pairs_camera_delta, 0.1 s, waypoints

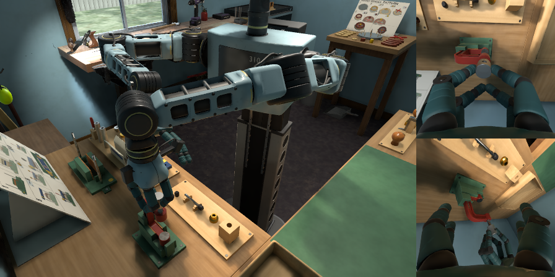R -118 68 712, 22 97 -5, 93 -23 -29, 112, tips 19 -66 131, 19 66 131, -19 66 131, -19 -66 131. L -122 140 590, 0 82 57, 70 41 -59, 20, tips 19 15 131, 19 -22 131, -19 -6 127, -19 6 127. Base. Camera 657, 0 -82 -57

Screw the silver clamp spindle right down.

R: position x=+1 y=+0 z=+0 rotation rx=-0.2 ry=-0.5 rz=+0.3 thumb thumb_x=+0 thumb_y=+0 thumb_z=+0 index index_x=+0 index_y=+0 index_z=+0 middle middle_x=+0 middle_y=+0 middle_z=+0 ring ring_x=+0 ring_y=+0 ring_z=+0 | L: position x=-7 y=-10 z=+17 rotation rx=+0.1 ry=+53.1 rz=+37.8 grip=-15 thumb thumb_x=+0 thumb_y=-7 thumb_z=-3 index index_x=+0 index_y=+13 index_z=-4 middle middle_x=+0 middle_y=-2 middle_z=+0 ring ring_x=+0 ring_y=+2 ring_z=+1 | base forward=+1 left=+0 turn_left=+0.0
